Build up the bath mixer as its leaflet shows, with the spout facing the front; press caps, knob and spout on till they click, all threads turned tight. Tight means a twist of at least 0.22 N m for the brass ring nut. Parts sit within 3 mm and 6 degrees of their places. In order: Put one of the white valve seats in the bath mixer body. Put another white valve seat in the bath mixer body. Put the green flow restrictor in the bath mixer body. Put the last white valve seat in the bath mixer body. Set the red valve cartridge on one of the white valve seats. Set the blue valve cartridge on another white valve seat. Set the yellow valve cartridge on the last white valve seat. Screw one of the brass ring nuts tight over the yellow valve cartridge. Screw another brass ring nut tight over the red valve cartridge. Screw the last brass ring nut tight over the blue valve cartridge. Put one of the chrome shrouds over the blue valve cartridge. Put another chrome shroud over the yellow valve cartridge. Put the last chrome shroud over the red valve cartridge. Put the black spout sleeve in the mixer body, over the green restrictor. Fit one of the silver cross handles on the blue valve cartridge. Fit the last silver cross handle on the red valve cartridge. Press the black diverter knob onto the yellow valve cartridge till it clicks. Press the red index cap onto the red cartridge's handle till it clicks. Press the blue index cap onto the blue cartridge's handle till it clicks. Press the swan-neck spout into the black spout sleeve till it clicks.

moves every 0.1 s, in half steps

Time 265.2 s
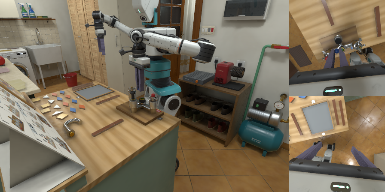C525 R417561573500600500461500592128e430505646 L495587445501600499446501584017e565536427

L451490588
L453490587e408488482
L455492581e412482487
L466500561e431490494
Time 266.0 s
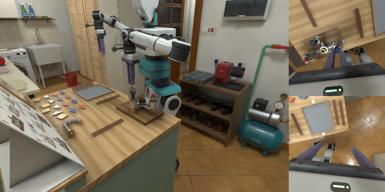C525 R417561573500600500461500592128e430505646 L481588469500600500446500584017e538534422

hold
L500500500
hold
hold
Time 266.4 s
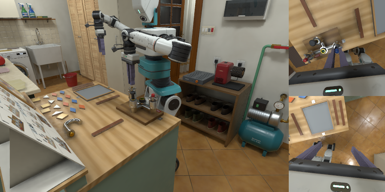C525 R417561573500600500461500592128e430505646 L481588469500600500446500584017e538534422

L500508500
L500518500
L500526500
L500528500
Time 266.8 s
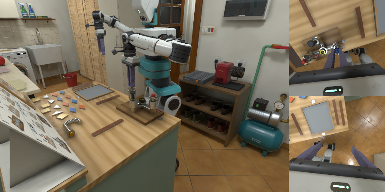C525 R417561573500600500461500592128e430505646 L481591469500600500446500584017e539535422

L500524500
L500518500501500502500
hold
hold
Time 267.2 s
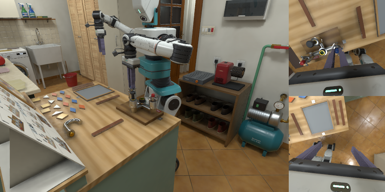C525 R417561573500600500461500592128e430505646 L482593469500600500446500584017e540536422

hold
hold
L498504501
L498498501
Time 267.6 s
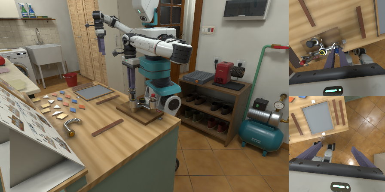C525 R417561573500600500461500592128e430506646 L482593469500600500446500584017e540536422

L498496501
hold
hold
hold
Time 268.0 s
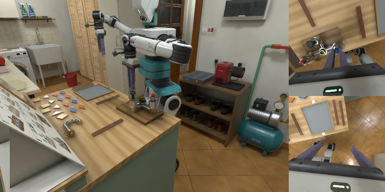C525 R417561573500600500461500592128e430505646 L482593469500600500446500584017e540536422

L498496501500500500513
hold
hold
hold
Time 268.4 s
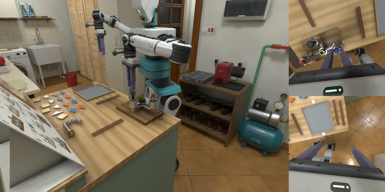C525 R417561573500600500461500592128e430505646 L481593469500600500446500584030e539536422

hold
L502500499
hold
hold
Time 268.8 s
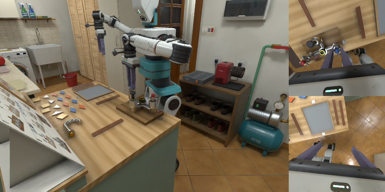C525 R417561573500600500461500592128e430505646 L481592469500600500446500584030e539536422

hold
L489484495500502500510
L476474485501506502500
L450490469499514503500
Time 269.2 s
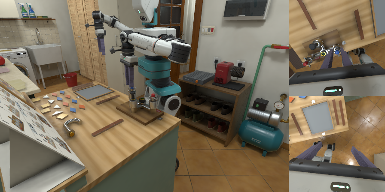C525 R417561573500600500461500592128e430505646 L478589466499600500449499586040e538535422

L425514454498520504500
L414528447497522507500
L411530447498522508500e466506503
L414528447497522507500e462504504
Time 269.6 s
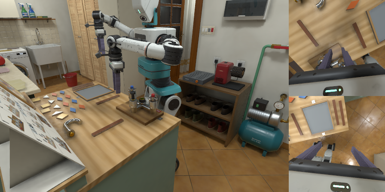C525 R417561573500600500461500592128e430505646 L459595455495600500464498593040e530537423

L413526446496522508500e457506505
L411528447498522508500
L411528447498524508500
L411528447496524508500
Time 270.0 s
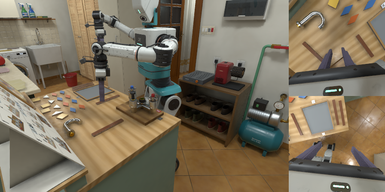C525 R417561573500600500461500592128e430505646 L440601443491600500481498598040e520539424

L412528448496522508500
L412528448497522509500
L411528447497522509500
L414528447496522508500e435506529
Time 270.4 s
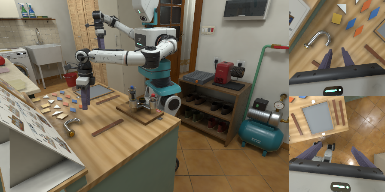C525 R417561573500600500461500592128e430505646 L421607432486599501497499600040e507542429

L419528451497520507500e434504535
L438530462497516507500
L461532478498510504500
L481524489498504504500
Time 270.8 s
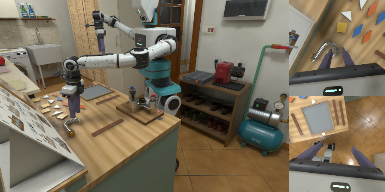C525 R417561573500600500461500592128e430505646 L410613425484599502508499600040e495544436

L493512497
hold
hold
hold
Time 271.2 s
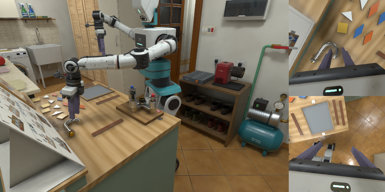C525 R417561573500600500461500592128e430505646 L409614425483599502508500600040e495545436

L500518500
L502534499500502500500
L502538499
L500532500
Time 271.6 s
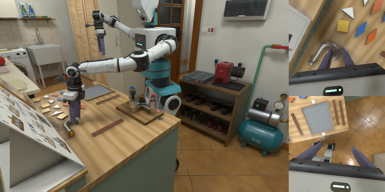C525 R417561573500600500461500592128e430505646 L410620425483599502509500600040e495547436

L500518500
hold
L500500500
L500500500500500500472
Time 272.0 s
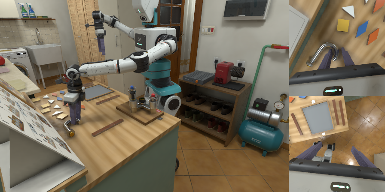C525 R417561573500600500461500592128e430505646 L410622425483598502509500600040e495549437

hold
hold
hold
hold
